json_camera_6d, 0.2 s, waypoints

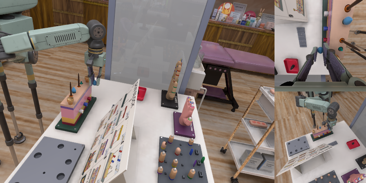R -205 -50 887, -14 83 53, -98 -19 4, 17. Camera 622, 14 -83 -53
{"arm": {"position": [-0.205, -0.050, 0.887], "rotation": [-0.140, 0.518, -0.844, -0.980, -0.192, 0.045], "gripper": 0.017}}

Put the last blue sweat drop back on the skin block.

{"arm": {"position": [-0.260, -0.075, 0.885], "rotation": [-0.144, 0.519, -0.843, -0.979, -0.197, 0.047], "gripper": 0.013}}
